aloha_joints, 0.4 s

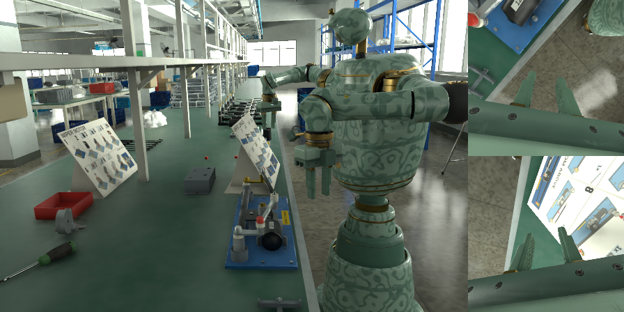R joints 64 103 -58 135 123 -102 -41, 300 -427 199, 2 -5 -100, 96 28 1, 38. L joints 98 81 -92 108 125 -108 -13, 413 443 182, -1 0 -100, -96 -26 1, 33. Torso joints 318. Base. Camera 760 1255 500, -16 -96 -25, -98 18 -4
[1.719, 1.419, -1.606, 1.887, 2.173, -1.893, -0.228, 0.30, 1.116, 1.791, -1.015, 2.348, 2.144, -1.782, -0.707, 0.35, 0.318, 0.000, 0.000, 0.000]

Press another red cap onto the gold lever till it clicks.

[1.719, 1.417, -1.606, 1.886, 2.173, -1.895, -0.227, 0.30, 1.197, 1.899, -1.203, 2.059, 2.121, -1.647, -1.160, 0.35, 0.318, 0.000, 0.000, 0.000]
